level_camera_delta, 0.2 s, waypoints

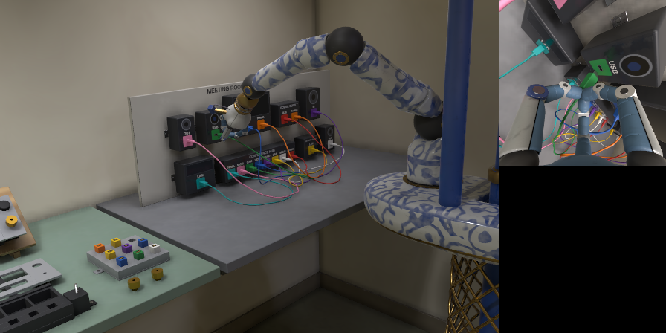R -95 324 1608, -41 70 59, 44 -41 80, 0, tips 0 -9 133, 5 3 130, -8 7 134. Base. Camera 526, -1 26 97, 100 5 0

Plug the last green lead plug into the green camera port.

R500500500500500500499t500510493i490494493m514490488 B500500500
